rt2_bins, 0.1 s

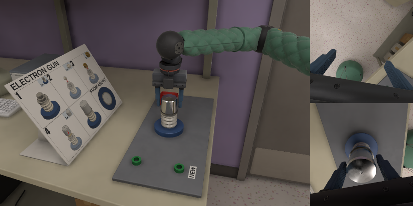R 525 -552 123, 0 0 -100, -96 27 0, 66. L 903 -25 314, 0 0 -100, 0 -100 0, 110. Camera 647 201 557, -8 -87 -49, -99 10 -2

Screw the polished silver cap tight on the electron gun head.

0 127 128 128 128 128 135 101 128 128 128 128 128 128 0
